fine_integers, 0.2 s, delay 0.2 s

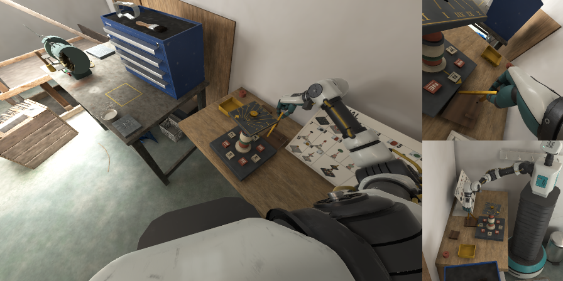R 463 -473 168, 0 0 -100, 89 45 0, 0, tips 15 38 124, 16 56 126, 7 45 62, -10 43 56, -22 42 51. Base. Camera 62 -24 679, 55 -14 -82, -25 -97 0
46315,-47304,16827,-16455,-26757,64,0,1456,3781,12440,1606,5554,12562,658,4495,6237,-1009,4255,5577,-2195,4184,5068,0,0,0

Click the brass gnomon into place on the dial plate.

46187,-46930,27736,-16450,-26761,58,53,1599,5094,11986,1796,4331,12099,656,4491,6216,-1056,4210,5625,-2157,4184,5066,1,2,-1
